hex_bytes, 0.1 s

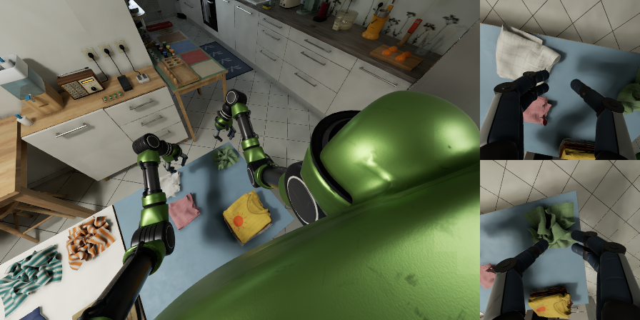R -80 683 568, 0 100 0, 89 1 46, 35, tips 0 -27 146, 12 25 147, -12 25 147. L -320 722 409, -8 100 -4, 77 9 63, 33, tips 0 25 146, 12 -25 147, -12 -25 147. Base. Camera 1649, 0 85 53, 100 0 0

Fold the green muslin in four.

80480285A800800800B908008008008008008008008008007FE80785B800800800BCF800800800800800800800800800800800800
